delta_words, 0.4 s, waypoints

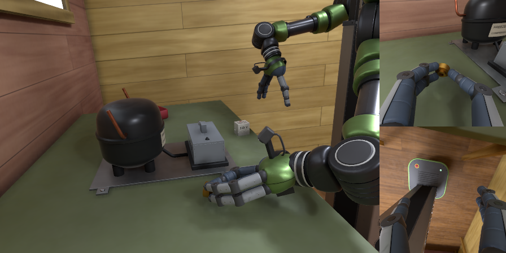R 295 243 962, 0 100 0, -37 0 93, 126, tips 0 -75 146, 12 74 147, -12 74 147. L 27 268 423, -96 26 9, 14 15 98, 16, tips 0 18 144, 12 -16 147, -12 -14 146. Base. Camera 1154, -2 32 95, 100 8 0

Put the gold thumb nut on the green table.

R right 0 L down 6 tipnear 1 tipleft 2 close 15t500485494i500514494m500513495 B500500500
